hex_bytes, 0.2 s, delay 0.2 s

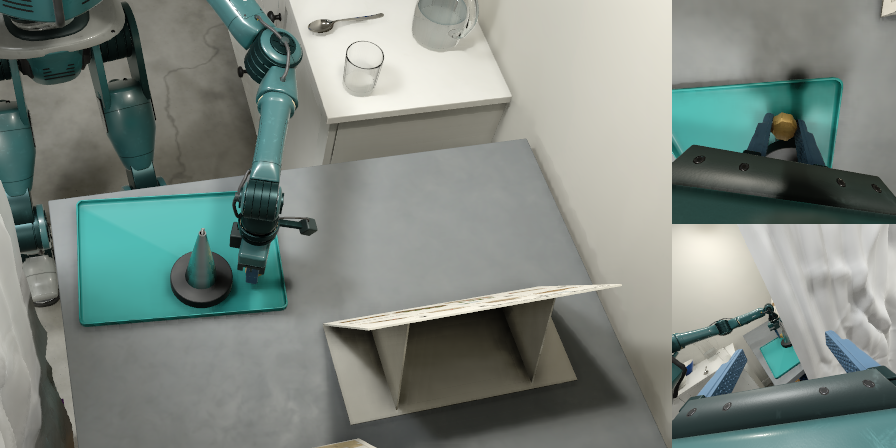R -557 1240 959, 97 7 -24, -25 17 -95, 110. L 43 1499 920, 0 100 0, -14 0 -99, 31. Base. Camera 1530, 10 82 56, 99 -13 0

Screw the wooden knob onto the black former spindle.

8008008008008008000007988225BD7F88035FAD13800800800
